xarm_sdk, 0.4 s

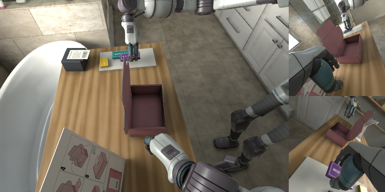R 761 -360 76, 1 1 -100, 10 99 1, 51, tips 21 21 153, 30 90 155, 6 93 154. L 729 232 144, 7 -13 -99, -49 86 -15, 42, tips 21 -27 153, 30 -89 154, 6 -89 155. Base. Camera 798 406 723, -7 -59 -81, -99 14 -2
right.set_servo_cartesian([760.6, -360.0, 76.1, 179.3, 0.3, 174.1])
right.set_gripper_position(363)
right.move_thumb(21.4, 20.5, 153.4)
right.move_index(30.2, 90.5, 154.9)
right.move_middle(6.0, 93.0, 154.3)
left.set_servo_cartesian([729.3, 232.1, 144.0, -171.7, 0.0, -150.5])
left.set_gripper_position(300)
left.move_thumb(21.4, -26.9, 153.2)
left.move_index(30.2, -89.4, 154.4)
left.move_middle(5.9, -89.3, 154.7)
base.move(0.0, 0.0, 0.0)

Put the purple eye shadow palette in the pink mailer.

right.set_servo_cartesian([751.5, -356.0, 91.9, 179.2, 0.3, 168.4])
right.set_gripper_position(258)
right.move_thumb(22.5, 32.2, 152.2)
right.move_index(29.8, 81.2, 153.2)
right.move_middle(5.9, 91.2, 154.0)
left.set_servo_cartesian([729.2, 232.0, 144.0, -171.7, 0.0, -150.5])
left.move_thumb(21.3, -26.8, 153.2)
left.move_index(30.2, -89.5, 154.4)
left.move_middle(5.9, -89.4, 154.7)
base.move(0.1, -0.1, 0.0)
